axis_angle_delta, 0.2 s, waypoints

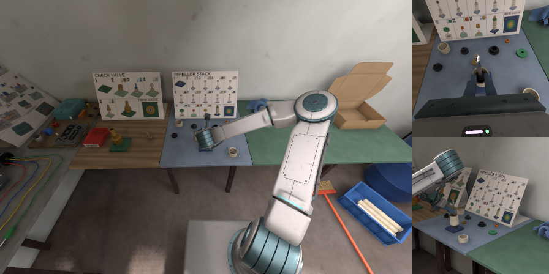R 569 157 921, 72 2 -69, 2 -100 0, 17. Camera 3 151 1525, 67 1 -74, 1 -100 0

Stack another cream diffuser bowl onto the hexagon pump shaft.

position: -1.9 -0.4 1.2; rotation: -0.82 -0.40 -0.42 0.1; gripper: 1.9
